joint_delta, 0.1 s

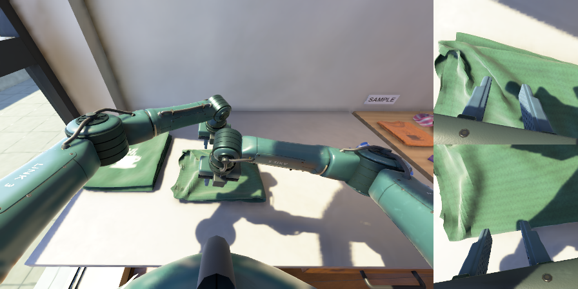R joints 69 20 -82 105 -121 86 84, 432 6 895, 23 14 -96, 0 -99 -15, 39. L joints 83 2 -94 55 70 -79 -124, 607 18 895, 27 11 -96, 2 -99 -11, 38. Torso joints 402. Base. Head 0 41. Camera 113 0 1337, 75 0 -66, 0 -100 0

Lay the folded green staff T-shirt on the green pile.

R489577510556499481482500 L497408496408491482494500 B500500500 E500500
